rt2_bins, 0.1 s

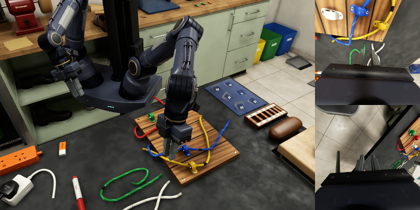R 358 43 970, 12 40 -91, -16 91 38, 20. L 511 490 955, 27 -3 -96, 53 84 12, 20. Camera 979 638 1558, -72 -28 -64, -36 93 -1

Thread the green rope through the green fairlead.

0 128 128 128 128 128 128 210 138 121 119 124 127 128 210
